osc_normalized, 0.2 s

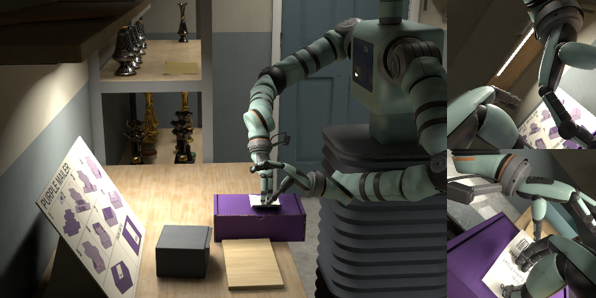R 379 200 888, 0 -1 -100, 5 100 -1, 32, tips 12 17 105, 18 62 105, 3 61 105. L 401 282 949, 90 8 -42, -42 -4 -91, 81, tips 12 10 103, 18 -89 104, 4 -90 105. Base. Camera 578 1565 1452, -6 -95 -30, -100 7 0

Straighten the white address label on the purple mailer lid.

[0.000, 0.000, 0.000, 0.000, 0.000, 0.000, 0.20, 0.000, 0.000, 0.000, 0.000, 0.000, 0.000, 0.000, 0.000, 0.000, -0.001, 0.032, -0.001, 0.000, 0.000, 0.000, -1.00, 0.000, 0.000, 0.000, 0.000, 0.000, 0.000, 0.000, 0.000, 0.000, 0.000, 0.000, 0.000]
